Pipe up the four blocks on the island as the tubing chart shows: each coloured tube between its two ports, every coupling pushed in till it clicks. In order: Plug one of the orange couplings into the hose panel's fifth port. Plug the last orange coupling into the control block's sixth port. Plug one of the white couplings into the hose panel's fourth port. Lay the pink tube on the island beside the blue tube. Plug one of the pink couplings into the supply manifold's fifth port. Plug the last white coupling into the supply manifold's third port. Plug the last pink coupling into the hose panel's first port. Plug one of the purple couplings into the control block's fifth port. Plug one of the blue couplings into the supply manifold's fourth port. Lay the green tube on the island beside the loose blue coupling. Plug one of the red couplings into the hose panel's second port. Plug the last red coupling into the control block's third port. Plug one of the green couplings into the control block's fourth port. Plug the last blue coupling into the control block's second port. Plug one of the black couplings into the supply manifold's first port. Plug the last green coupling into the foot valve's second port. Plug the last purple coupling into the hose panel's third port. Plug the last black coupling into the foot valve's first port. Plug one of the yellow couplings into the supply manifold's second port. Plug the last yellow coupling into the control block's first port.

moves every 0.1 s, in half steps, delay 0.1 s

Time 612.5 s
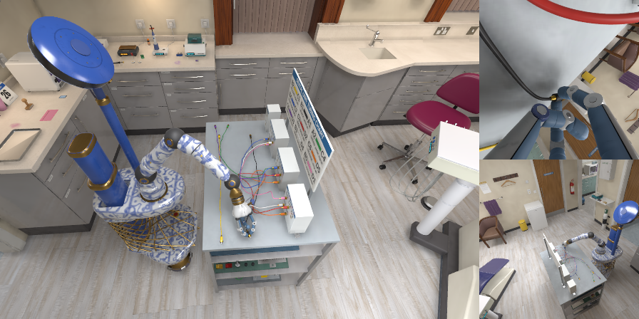C549 R509758361529571436528429435019t500529603i511500646m488502647e427681437

R435500518498536501500
R439502521501534502500
R444502521501532502500
R453506519500526500500
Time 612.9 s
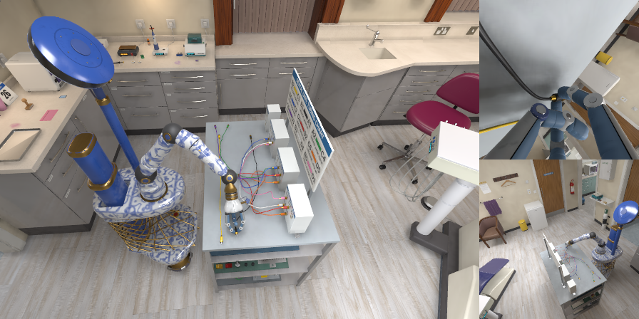C549 R495758364512571430511429430019t500529603i511500646m488502647e424679442

R470516512498516501500
R485526505
R496520500501502502500
hold
